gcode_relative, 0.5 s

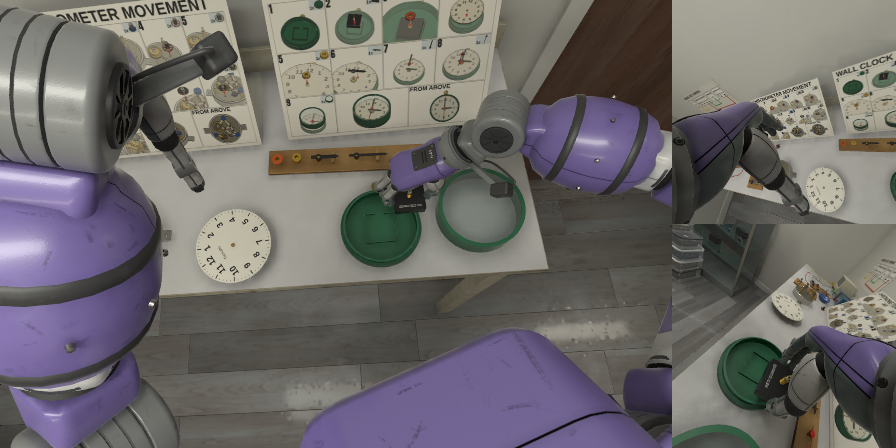R 488 -245 99, 2 0 -100, 50 87 1, 51, tips 16 13 124, 24 79 125, 7 79 125, -10 43 56. L 581 20 438, 0 0 -100, -100 0 0, 96, tips 15 12 123, 21 -106 124, 4 -106 125, -13 -107 122. Base. Camera 296 -24 777, 31 -12 -94, -55 -83 -8

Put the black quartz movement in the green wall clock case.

T1 G91 G1 X2.2 Y53.3 Z-48.9 A-0.3 B-0.4 C0.0 S36.2
